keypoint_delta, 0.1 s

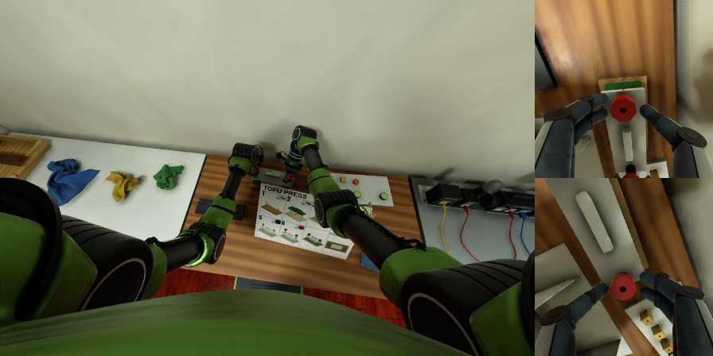R 110 845 465, 0 100 0, 53 0 84, 43, tips 0 -30 145, 12 30 147, -12 29 147. L -55 846 505, 0 100 0, 42 0 91, 43, tips 0 30 146, 12 -29 147, -12 -30 147. Base. Camera 956, 0 88 48, 100 0 0

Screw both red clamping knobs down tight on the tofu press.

R499500498502500505497500497t500503500i500495499m500496500 L499500500498500496502500504t500496500i500505500m500504500 B500500500
